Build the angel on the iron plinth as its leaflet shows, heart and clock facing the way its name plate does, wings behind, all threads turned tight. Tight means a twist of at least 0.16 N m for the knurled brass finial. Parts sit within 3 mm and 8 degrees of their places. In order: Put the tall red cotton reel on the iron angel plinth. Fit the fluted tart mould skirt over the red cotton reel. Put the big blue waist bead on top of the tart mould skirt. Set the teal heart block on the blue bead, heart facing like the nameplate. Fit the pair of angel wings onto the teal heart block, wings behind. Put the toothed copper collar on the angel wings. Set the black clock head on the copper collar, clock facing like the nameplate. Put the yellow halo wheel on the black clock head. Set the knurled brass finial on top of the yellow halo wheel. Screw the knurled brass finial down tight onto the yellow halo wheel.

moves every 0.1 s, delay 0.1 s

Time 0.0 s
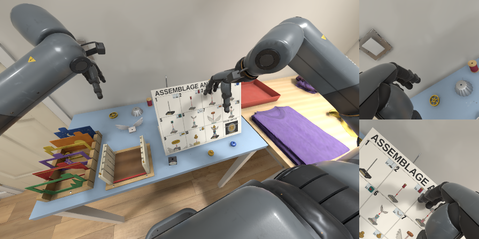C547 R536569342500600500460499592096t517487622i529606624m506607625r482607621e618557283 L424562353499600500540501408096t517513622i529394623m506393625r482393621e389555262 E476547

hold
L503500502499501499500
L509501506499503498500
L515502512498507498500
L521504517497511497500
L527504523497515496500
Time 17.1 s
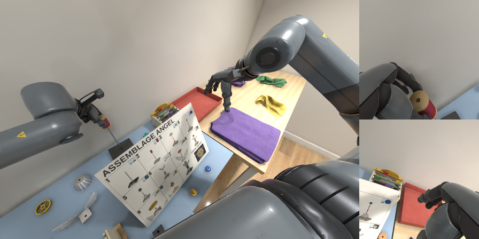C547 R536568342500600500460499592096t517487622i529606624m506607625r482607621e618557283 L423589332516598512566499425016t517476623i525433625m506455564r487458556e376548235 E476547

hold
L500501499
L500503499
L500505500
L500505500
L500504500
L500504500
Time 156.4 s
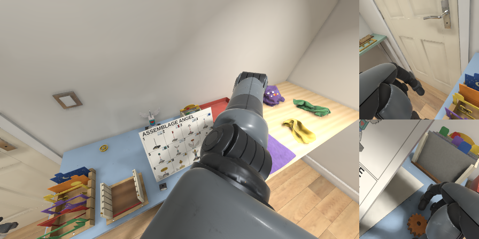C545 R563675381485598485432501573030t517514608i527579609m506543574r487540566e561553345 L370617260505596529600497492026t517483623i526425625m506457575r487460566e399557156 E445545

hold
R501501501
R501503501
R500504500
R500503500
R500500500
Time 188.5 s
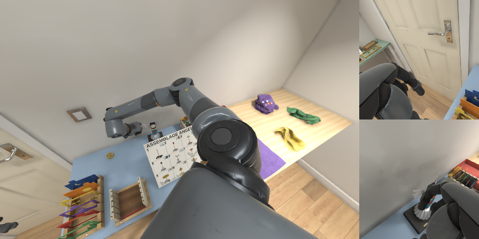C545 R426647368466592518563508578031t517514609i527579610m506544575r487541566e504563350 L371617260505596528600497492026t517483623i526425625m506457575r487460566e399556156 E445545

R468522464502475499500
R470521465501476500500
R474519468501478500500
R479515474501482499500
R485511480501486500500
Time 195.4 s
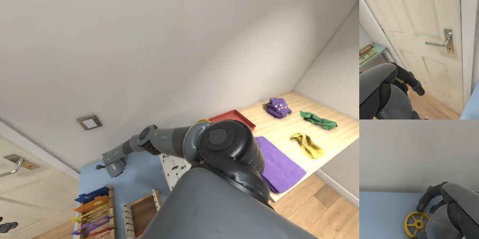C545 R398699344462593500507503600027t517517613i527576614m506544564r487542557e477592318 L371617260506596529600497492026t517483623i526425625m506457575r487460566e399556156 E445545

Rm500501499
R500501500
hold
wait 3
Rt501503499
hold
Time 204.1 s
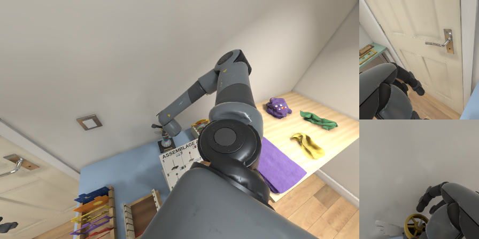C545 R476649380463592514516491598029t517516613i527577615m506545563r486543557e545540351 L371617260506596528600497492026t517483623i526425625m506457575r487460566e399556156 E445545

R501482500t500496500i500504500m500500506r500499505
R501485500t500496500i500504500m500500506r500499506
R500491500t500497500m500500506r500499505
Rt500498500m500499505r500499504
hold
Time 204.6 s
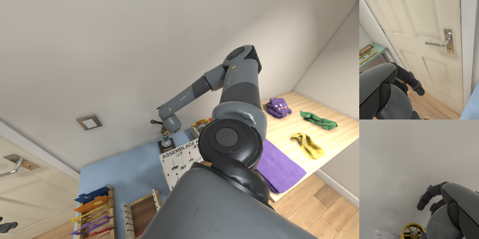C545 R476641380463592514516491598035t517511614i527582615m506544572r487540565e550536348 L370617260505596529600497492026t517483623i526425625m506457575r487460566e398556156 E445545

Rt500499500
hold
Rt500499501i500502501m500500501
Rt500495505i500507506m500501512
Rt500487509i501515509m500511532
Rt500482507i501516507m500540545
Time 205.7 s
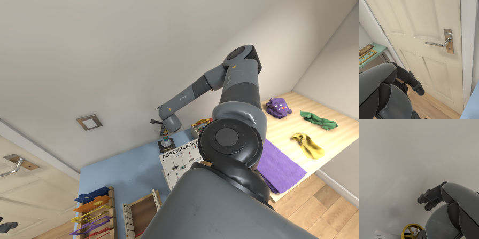C545 R476641380463592514516491598096t516488622i529605624m506603624r487540566e550536348 L370617260505596529600497492026t517483623i526425625m506457575r487460566e399556156 E445545

R500496497500501499500t500504501i499491501m500491500
R501492492500502498500t500510502i499488501m500488500
R503486486499504496500t500512501i499489500m500488500
R504480480499507494500t500514500i499490500m500489500
R507474473500509493500t500511500i499488500m500488500
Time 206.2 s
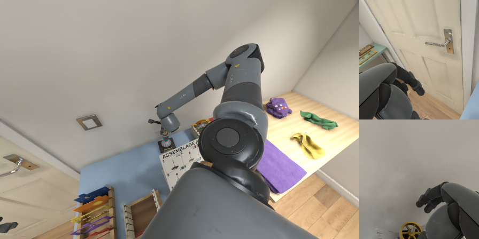C545 R477637376468594515520491598078t517499624i528593625m506594625r487540566e551535347 L370617260505596528600497492026t517483623i526425625m506457575r487460566e399556156 E445545

R510470467500511491500t500511500i499488500m500488500
R513471462499513490500t500503500i500498500m500497500
R516474457499515488500t500506500i500499500m500499500
R519480454499515488500t500501500i500498500m500498500e476496507
R520487452499515489500t500504500i500495500m500495500e471498510
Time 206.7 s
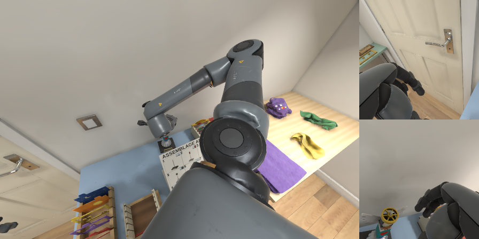C545 R484622356489597520540486591056t517511624i527583625m506583625r487540566e550532347 L370617260505596528600497492026t517483623i526425625m506457575r487460566e398556156 E445545

R521496452498514489500t500504500i500495500m500495500
R522505452498513489500t500504500
R522513453498512491500t500501500i500499500m500499500e455513511
R522519455497511492500t500505500i500497500m500497500r500500499e450512507
R523525458497509493500t500500499i500499500m500499500r500500501e446512503
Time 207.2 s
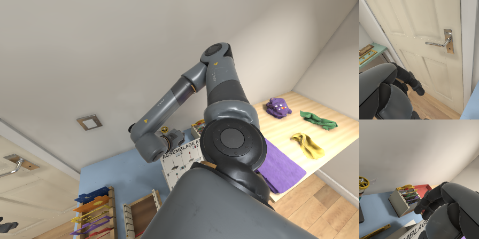C545 R497624331511598516557480580046t517515624i526577625m506578625r487540566e532535352 L370617260505596528600497492026t517483623i526425625m506457575r487460566e398556156 E445545

R523529462497508494500t500504500i500498500m500498500r500501500e449518499
R524534465497506495500t500499500i500501500m500501500r500500501
R525538469497505497500t500500501
R527540473497504499500t500499500
R527541477497503500500
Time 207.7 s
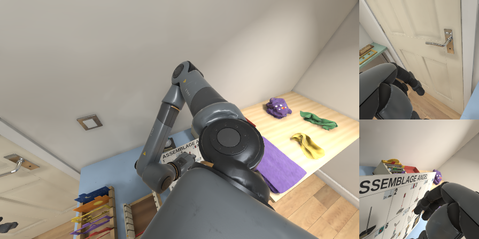C545 R511641312521597510565479573044t517516624i526577625m506577625r487540567e508549353 L371617260506596529600497492026t517483623i526425625m506457575r487460566e399556156 E445545

R528541480497502501500
R530541483497501503500
R532541485497500505500e509536494
R533540487497500506500e515534494
R535539488498500507500
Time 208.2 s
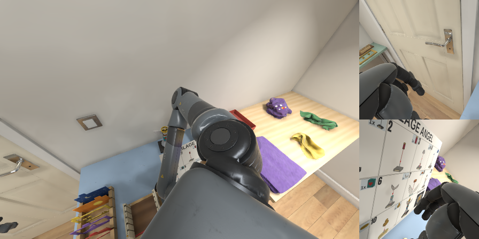C545 R526664301517598504568485572044t517516623i526577625m506577625r487540567e507571349 L371617260506596529600497492026t517483623i526425625m506457575r487460566e399556156 E445545

R535536490498500507500
R531530491498500507500
R525523492498499507500
R519517494499499505500
R515512496499500504500
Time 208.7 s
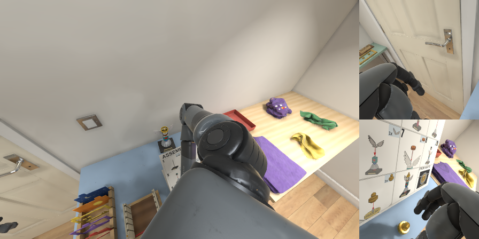C545 R542681296504600501568496573044t517516623i526577625m506577625r487540567e514585345 L370617260505596529600497492026t517483623i526425625m506457575r487460566e399556156 E445545

R509507498
hold
hold
hold
hold
R501504505
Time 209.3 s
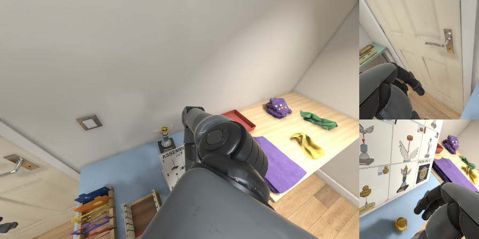C545 R545683295501600501569498573044t517516623i526577625m506577625r487540567e516588344 L370617260505596528600497492026t517483623i526425625m506457575r487460566e399556156 E445545

R501508509501499501500
R500513511
R498516510500500500500
R498518506499501499500
R498517502
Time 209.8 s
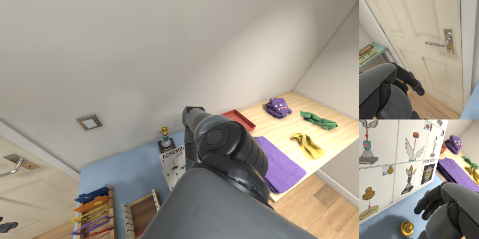C545 R545689300501600501568498573044t517516623i526577625m506577625r487540567e516588344 L370617260505596529600497492026t517483623i526425625m506457575r487460566e398556156 E445545

R498514500
R499510499
R501505500
R500502500
R500500500
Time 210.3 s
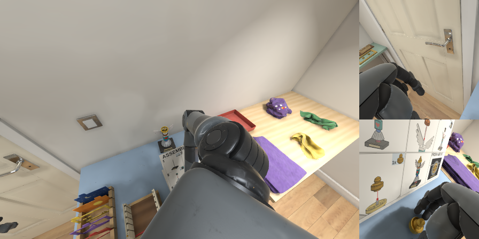C545 R544695300501600501569498573044t517516623i526577625m506577625r487540567e517592342 L371617260505596529600497492026t517483623i526425625m506457575r487460566e399556156 E445545

hold
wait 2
Rt500505500i500495500m500495500
hold
Rt500505500i500495500m500495500
Rt500504500i499495500m500495500
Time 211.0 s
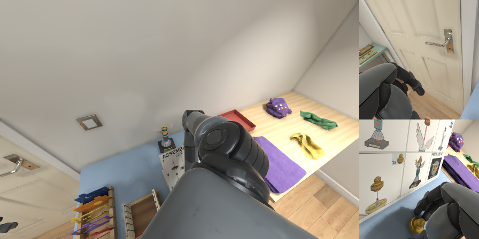C545 R544695300501600501569499573037t517519624i526573625m506573625r487540567e517592342 L370617260505596529600497492026t517483623i526425625m506457575r487460566e399556156 E445545

Rt500504500i500495500m500495500
Rt500504500i499495500m500495500
Rt500504500i499494500m500495500
Rt500504500i499494500m500495500
Rt500504500i500496500m500495500
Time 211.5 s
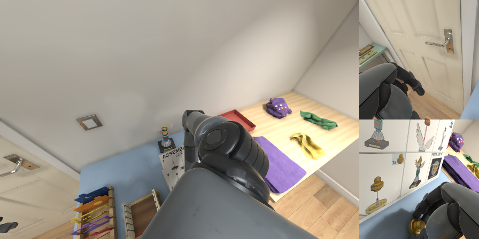C545 R544695300501600501569498573024t517525624i525566625m506566625r487540567e517592342 L370617260505596529600497492026t517483623i526425625m506457575r487460566e399556156 E445545

Rt500502499i500498499m500499499
Rt501507498i500497498m500498498r500500498
Rt501511497i500495498m500497498r500500497
Rm500496499r500500497
Rt501510498m500496499r500500497
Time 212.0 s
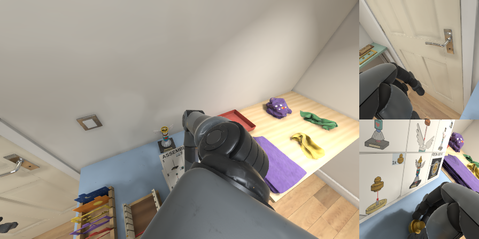C545 R544695300501600501569499573021t517526623i525564624m506564624r487540565e517592342 L371617260505596529600497492026t517483623i526425625m506457575r487460566e399556156 E445545

R500500500r500500497
Rr500500497
Rm500495498r500500497
R499496500
R496490500r500501497
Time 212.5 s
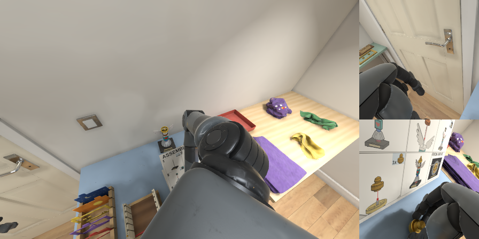C545 R544695300501600501569498573021t517527623i525564624m506564624r487540561e517592342 L371617260505596529600497492026t517483623i526425625m506457575r487460566e399556156 E445545

R491484500
R485478500500501500500
R478472502r500501499
R471467503500501500500
R468463505500502500500
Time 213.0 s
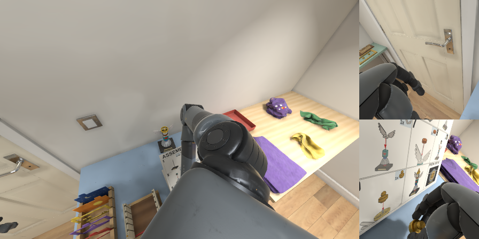C545 R538686300501600501569499572021t517527623i525564624m506564624r487541558e514585346 L370617260505596529600497492026t517483623i526425625m506457575r487460566e399556156 E445545

R467462506
R466461507500501500500
R466460509500501500500
R467459511500502500500
R468459512
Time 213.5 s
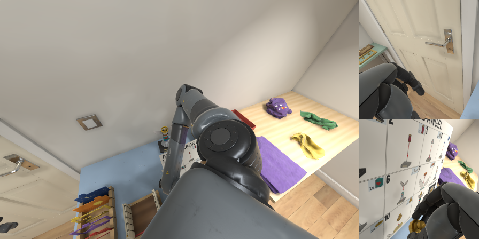C545 R520665304501600500571499571021t517527623i525564624m506564624r487542557e511566351 L371617260505596529600497492026t517483623i526425625m506457575r487460566e399556156 E445545

R469459514500501500500
R470459516
R472459518500501500500
R473459521
R475460523
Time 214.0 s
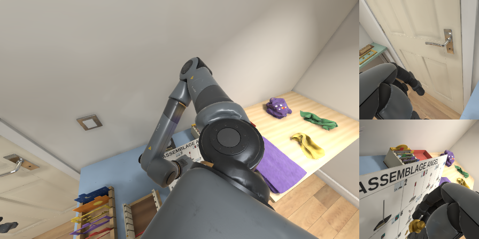C545 R504642312501600500572499569021t517527623i525564624m506564624r487542557e517544354 L371617260506596529600497492026t517483623i526425625m506457575r487460566e399556156 E445545

R477461526
R478463531500500499500
R480467535
R484476538500499500500
R487487541
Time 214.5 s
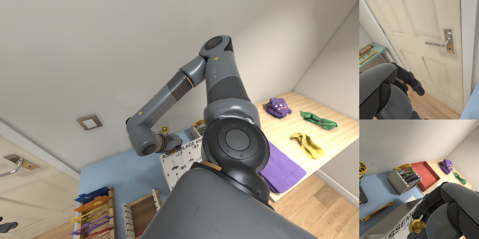C545 R491622327502600500572498569021t517527623i525564624m506564624r487542557e532530351 L370617260506596529600497492026t517483623i526425625m506457575r487460566e399556156 E445545

R489499544500498500500
R490510546
R491519547501498500500
R491524546501498500500e491504503
R491525544
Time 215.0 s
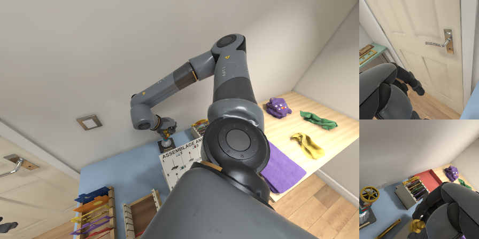C545 R485623351502600500570499572021t517527623i525564624m506564624r487542557e538530350 L370617260505596529600497492026t517483623i526425625m506457575r487460566e398556156 E445545

R491525541501499501500
R493523534t500510498r500501499
R494519528
R495514521500499500500
R496509514
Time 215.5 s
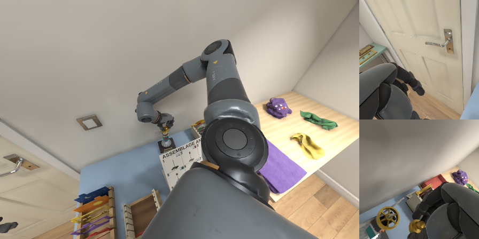C545 R481635372502600500569498572021t517527623i525564624m506564624r486543556e531534352 L371617260505596528600497492026t517483623i526425625m506457575r487460566e399556156 E445545

R498505508
hold
R500500501501500501500
hold
hold
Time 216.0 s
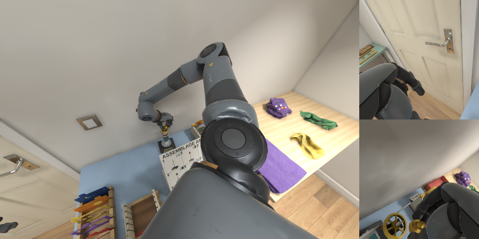C545 R479638376502600500568498573021t517527623i525564624m506564624r486543556e529535353 L371617260505596528600497492026t517483623i526425625m506457575r487460566e399556156 E445545

hold
R497500503
R495500507
R493501509
R493502510
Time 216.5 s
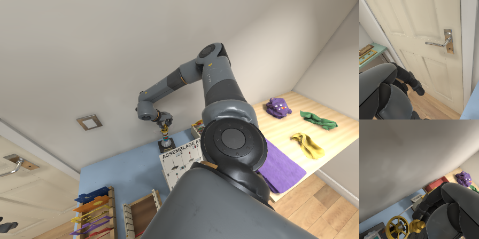C545 R478638378502600500568499573021t516527623i525564624m506564624r486543556e528536353 L371617260505596529600497492026t517483623i526425625m506457575r487460566e399556156 E445545

R495504507500499501500
R498505504
R500506502
R500506500
R500504499
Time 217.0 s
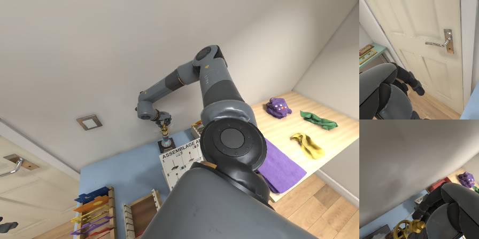C545 R476641381501600500568499573021t517527623i525564624m506564624r486543556e526537353 L370617260505596529600497492026t517483623i526425625m506457575r487460566e399556156 E445545

hold
R500500500
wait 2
R500501500
R500503500
R501504500
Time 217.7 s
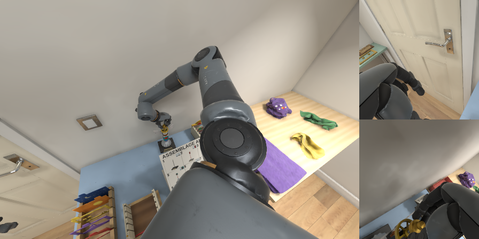C545 R476642381501600500568499573021t517527623i525564624m506564624r486543556e525538353 L370617260505596529600497492026t517483623i526425625m506457575r487460566e399556156 E445545

R501504500
R500504500
R500505500
R500504500
R500503500
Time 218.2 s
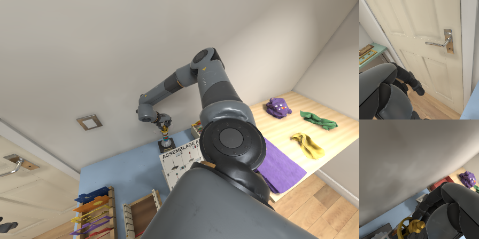C545 R476645381501600500568499573021t516527623i525564624m506564624r486543556e524539353 L371617260505596529600497492026t517483623i526425625m506457575r487460566e399556156 E445545

R500500500
R501499500
hold
hold
hold
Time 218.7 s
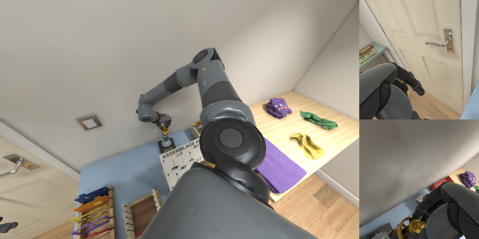C545 R476645381501600500568499573021t516527623i525564624m506564624r486543556e525539353 L371617260506596528600497492026t517483623i526425625m506457575r487460566e399556156 E445545

hold
R501500499500499500500t501507498i500497499m500497499
R501500498500498500500t500502500i500499500m500499500
R500500498499494500500t500499500i500501500m500501500
R500499498499487500500t500498500i500501500m500502500
R501499499500473500500t500498500i500502500m500502500
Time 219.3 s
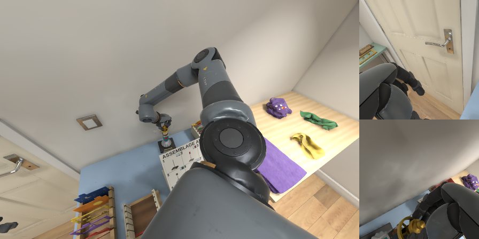C545 R476645381501600500563500578023t517526624i525565625m506565624r486543556e525539353 L371617260506596528600497492026t517483623i526425625m506457575r487460566e399556156 E445545

R501499500500460500500t500497500i500502500m500503500
R501499500500454500500t500494500i501507500m500507500r500499502
R500499500500454500500t500495500m500507500r500499505
R500500501499453500500t500497500r500499505
R500501501499454500500i500502500r500499505
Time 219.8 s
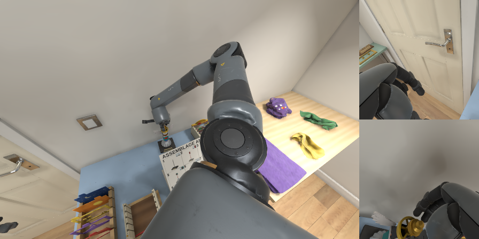C545 R476644380501600500491500600036t517520623i526572625m506573624r487542560e539535351 L370617260506596529600497492026t517483623i526425625m506457575r487460566e398556156 E445545

R500501501500456500500r500499505
R501502500499459500500r500499505
R500501501499471501500
R499499502500487502500
R500499501500497501500
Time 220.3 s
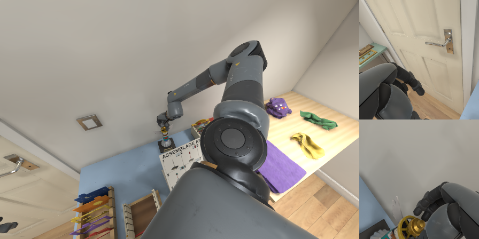C545 R476645380500600501430500572038t517519623i526574625m506574625r487540566e551533347 L370617260505596529600497492026t517483623i526425625m506457575r487460566e398556156 E445545

R500500501
hold
R500500500t500501500i500499500
R501499499t500505500i500495500m500495500
R501499498500501500500
